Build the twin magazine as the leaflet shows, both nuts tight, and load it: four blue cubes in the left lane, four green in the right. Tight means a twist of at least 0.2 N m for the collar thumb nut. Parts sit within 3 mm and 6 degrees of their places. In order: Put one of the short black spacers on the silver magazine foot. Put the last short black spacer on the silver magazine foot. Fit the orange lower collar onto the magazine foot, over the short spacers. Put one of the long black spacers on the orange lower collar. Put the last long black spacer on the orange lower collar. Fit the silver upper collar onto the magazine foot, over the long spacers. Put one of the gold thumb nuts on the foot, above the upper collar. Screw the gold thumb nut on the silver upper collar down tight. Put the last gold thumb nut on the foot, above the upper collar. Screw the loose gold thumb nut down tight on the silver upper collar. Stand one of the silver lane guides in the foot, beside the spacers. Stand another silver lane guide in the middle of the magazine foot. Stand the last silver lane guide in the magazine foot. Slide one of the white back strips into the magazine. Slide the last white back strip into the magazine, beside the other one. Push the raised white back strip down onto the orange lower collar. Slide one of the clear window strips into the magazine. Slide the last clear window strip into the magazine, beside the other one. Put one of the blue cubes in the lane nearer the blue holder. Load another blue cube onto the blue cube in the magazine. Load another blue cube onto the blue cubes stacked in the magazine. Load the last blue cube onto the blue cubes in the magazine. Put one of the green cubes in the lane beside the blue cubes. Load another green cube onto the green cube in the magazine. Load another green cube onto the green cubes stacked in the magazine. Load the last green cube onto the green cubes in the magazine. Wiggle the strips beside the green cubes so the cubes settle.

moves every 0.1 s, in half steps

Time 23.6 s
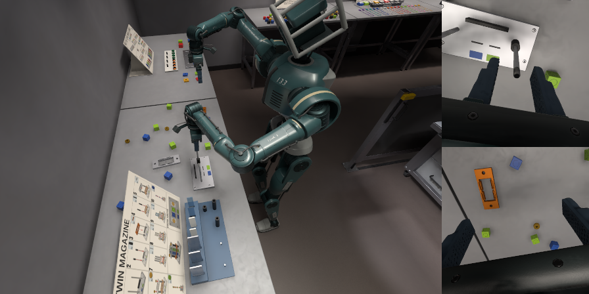C548 R469649512500600500517500401110e519596568 L467690424497600499481500598040e516646365

L542452466504500486500
L563484438
L574514420
L573532409e575508409
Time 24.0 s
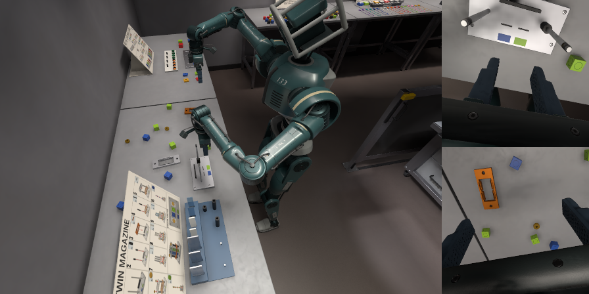C548 R469649512500600499517499401110e519596568 L481688410500600501481500598040e524645353

L563542401
L546544392
L525542389499502498500
L502540387
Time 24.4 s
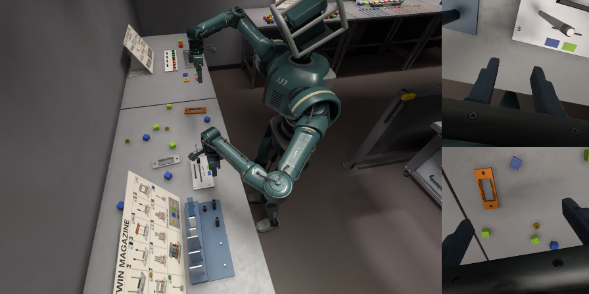C548 R469649512500600499517499401110e519596568 L489697386501600500482500598040e542646336

L483542385
L467540387
L457536395
L460534417
